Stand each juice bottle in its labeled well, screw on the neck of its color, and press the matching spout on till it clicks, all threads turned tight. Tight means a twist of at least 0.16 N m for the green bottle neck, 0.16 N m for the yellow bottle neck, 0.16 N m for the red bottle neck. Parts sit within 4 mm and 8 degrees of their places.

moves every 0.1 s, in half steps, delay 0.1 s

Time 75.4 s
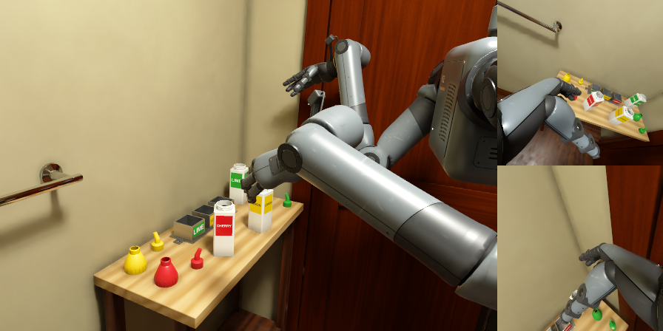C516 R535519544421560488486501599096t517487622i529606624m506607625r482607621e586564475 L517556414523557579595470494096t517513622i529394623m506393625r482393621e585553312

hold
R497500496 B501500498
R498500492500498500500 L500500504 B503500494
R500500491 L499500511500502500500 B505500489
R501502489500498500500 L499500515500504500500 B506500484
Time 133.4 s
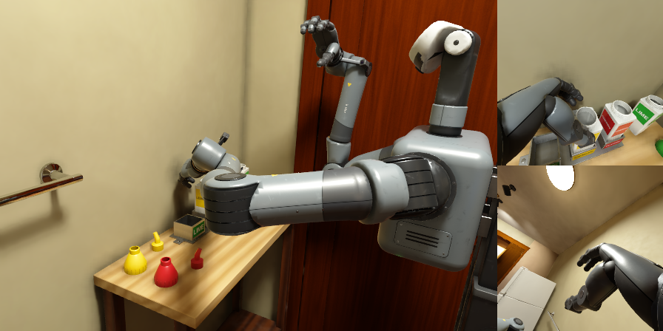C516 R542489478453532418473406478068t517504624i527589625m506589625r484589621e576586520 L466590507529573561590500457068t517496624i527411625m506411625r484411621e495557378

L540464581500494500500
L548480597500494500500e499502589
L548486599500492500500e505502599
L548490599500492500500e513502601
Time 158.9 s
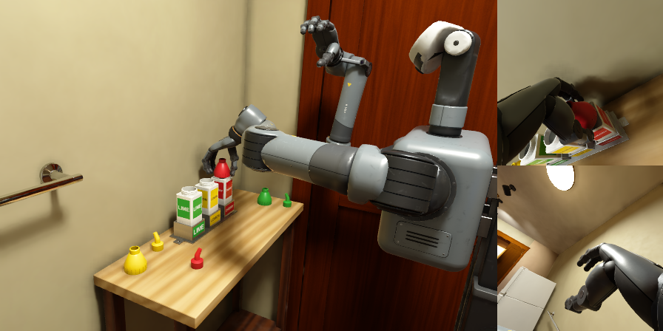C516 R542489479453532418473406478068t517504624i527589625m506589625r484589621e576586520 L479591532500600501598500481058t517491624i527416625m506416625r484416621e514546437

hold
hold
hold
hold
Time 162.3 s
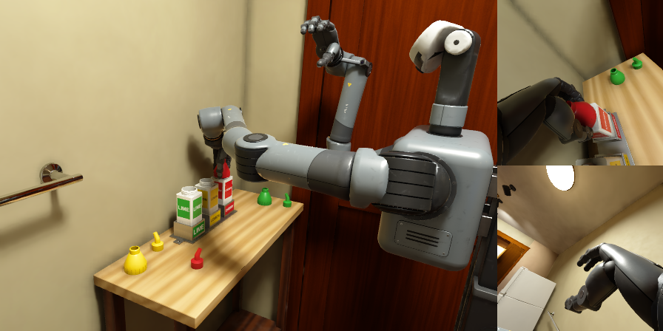C516 R542489479453532418473406479068t517504624i527589625m506589625r484589621e576586520 L478591532500600501486501401051t517487624i527420625m506419625r485426621e505550425

L500500500500476500500t500501500i500498500m500498500r500497500
L500500500500442500500t500502500i500497500m500497500r500496500e479486463
L501500498500420500500t500503500m500497500
L501498498501414498500m500499500
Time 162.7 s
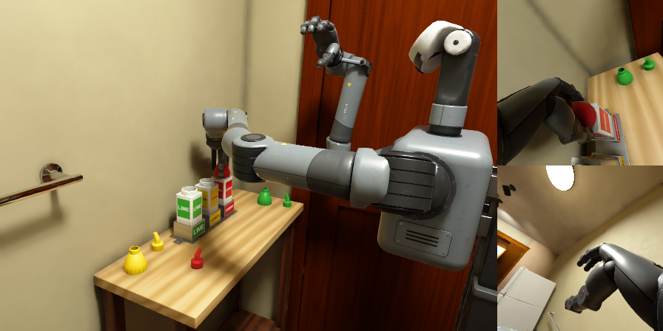C516 R542489479453532418473406479068t517504624i527589625m506589625r484589621e576586520 L478591532500600500507500400055t517489624i527417625m506417625r485423621e503549422

L502500501501412498500
L501500503500410500500
L503500504500410500500
L501500503500410500500e534490555
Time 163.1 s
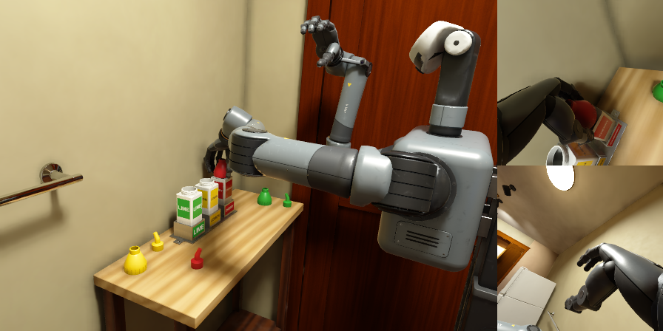C516 R542489479453532418473406479068t517504624i527589625m506589625r484589621e576586520 L478592532501600501573500431059t517491624i527416625m506415625r485422621e505545425

L502500501500412500500r500497500
L502500501500410500500r499494500
L503500499498430499500
L503500499498468499500t500499500
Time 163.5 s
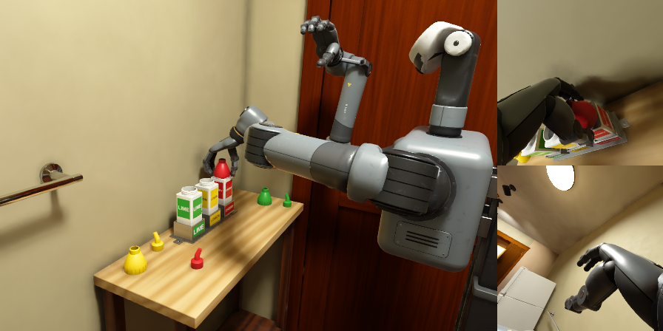C516 R542489479453532418473406478068t517504624i527589625m506589625r484589621e576586520 L478592532500600502599500490059t517491624i527416625m506416625r484418621e516545439

L501500498500492500500
hold
hold
L500500500498502499500t500495500i500504500m500505500r500505500
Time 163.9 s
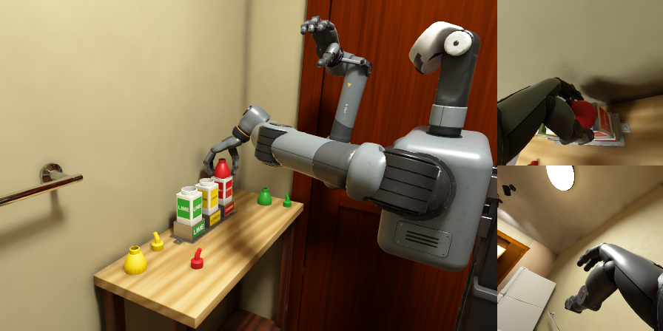C516 R542489479453532418473406479068t517504624i527589625m506589625r484589621e576586520 L478592532500600501600500498058t517490624i527416625m506416625r484416621e517545440

L498500499
L498500499500502500500t500495500i500504500m500506500r500505500
L498500499500510500500t500495499m500502499r500505500
L498500499500540500500t501481497i499510498m500505498e466492458
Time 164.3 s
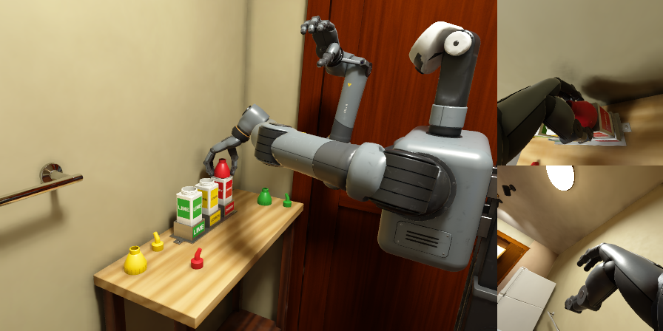C516 R542489479453532418473406479068t517504624i527589625m506589625r484589621e576586520 L478592532501600501600499496052t517488624i527418625m506420625r485421621e516545439

L501500498501570498500t502468493i499518497m500509498
L500500496501584498500t503465491i498520497m500511498
L499500497500590500500i498521496m500512497r500501500
L500500500500590500500t503470493i498520497r500502500e469502444
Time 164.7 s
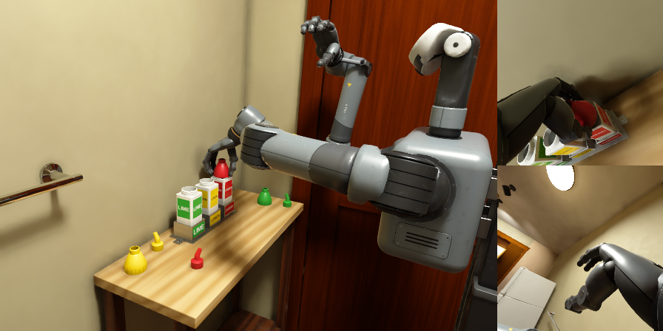C516 R542489479453532418473406479068t517504624i527589625m506589625r484589621e576586520 L478592531501600500589499454048t516484623i527419625m506420625r485424621e507545428

L500500500501588498500t503474495i499517498m500511498
L500500500501590498500t502478496i499515498m500509498
L498500499501590498500t502482497i499512499m500507499
L498500499501590498500t502486498i499510499m500506499
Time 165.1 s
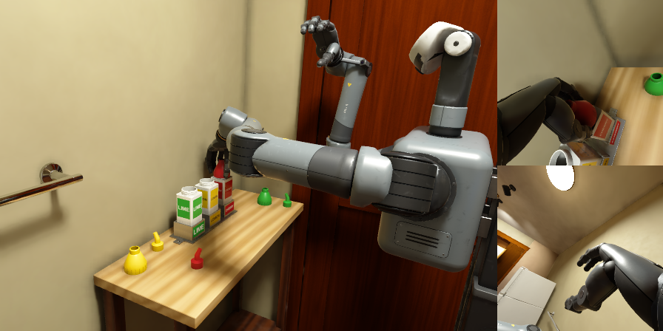C516 R542489479453532418473406479068t517504624i527589625m506589625r484589621e576586520 L478592531501600499541499409049t516485623i527419625m506420625r485426621e502546420

L500500500502584501500t502488498i499509499
L502500501502552501500t501487498i499510499
L503500499500518500500t501484498i499511499m500507499
L501498498t501480497i499513499m500508499
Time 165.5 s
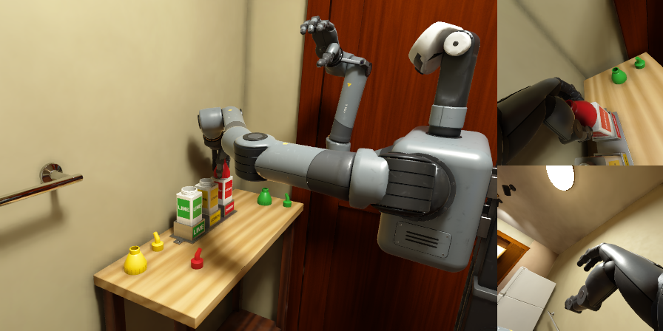C516 R542489479453532418473406479068t517504624i527589625m506589625r484589621e576586520 L478592532501600500487501401049t517486623i527419625m506420625r485426621e505549425

Lt502478496i499513498
L500500500500500500500
L500500500t502479496
Lt501485498i499509499m500506499
Lt500495500i500503500m500502500
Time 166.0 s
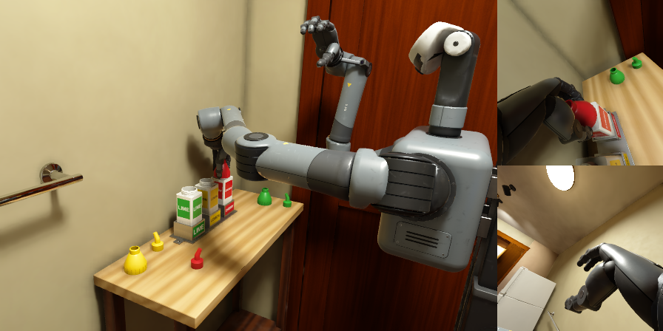C516 R542489479453532418473406479068t517504624i527589625m506589625r484589621e576586520 L478592531501600500486500401049t517485623i527419625m506420625r485426621e505549426

L501498498500498500500t500501500i500499500m500499500r500499500
L500500500500496500500t500501500i500499500m500499500r500498500
L500500500500490500500t500501500i500498500m500498500r500497500
L500498500500462500500t500502500i500498500m500498500r500497500
L501498498500430500500t500503500i500497500m500497500r500497500e479480459
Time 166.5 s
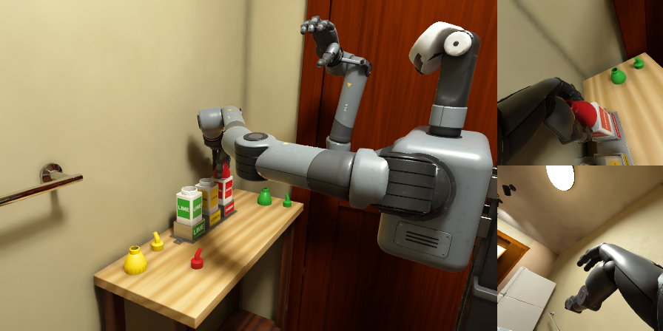C516 R542489479453532418473406479068t517504624i527589625m506589625r484589621e576586520 L478592531501600500490500401053t517488623i527417625m506419625r485424621e505549425

L503500499500414500500
L503500499500412500500i500501500r500495500
L502500501500410500500i500501500r499494500
L503500504500410500500
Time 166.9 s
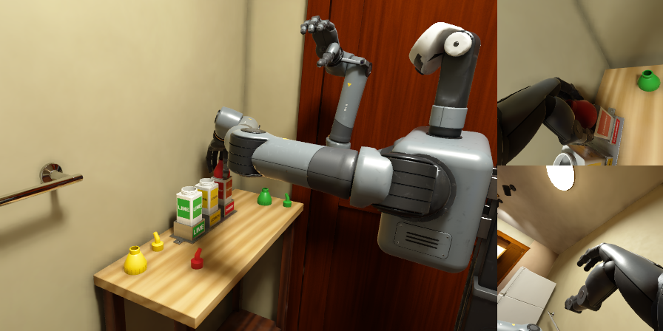C516 R542489478453532418473406478068t517504624i527589625m506589625r484589621e576586520 L478592531501600500546499411058t517490623i527415625m506416625r485421621e502545420

L501500503500412500500
L501500503500412500500e539490562
L502498501500412500500
L502498501500418500500
